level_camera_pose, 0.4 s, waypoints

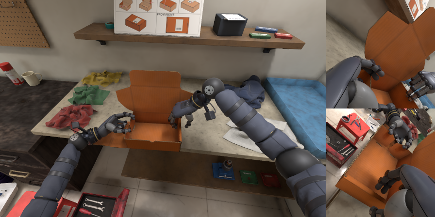R 79 488 399, 7 100 4, -99 7 9, 34, tips 15 22 124, 23 71 125, 7 71 125, -10 41 72, -22 39 60. L -148 488 408, 99 2 -12, -12 10 -99, 56, tips 17 -12 125, 24 -84 125, 7 -83 125, -10 -40 65, -21 -39 59. Base. Head 8 44. Camera 1393, 0 69 72, 100 0 0
R520622350507600504401507509034t500500500i500500500m500500500r500500500l500500500 L463622352599502488488510401056t500500500i500500500m500500500r500500500l500500500 B500500500 E500500

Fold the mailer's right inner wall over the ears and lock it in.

R524618349507600503401507508034i500499500r500498495l501500500 L463623352599502488488509401058t497501500m499500500
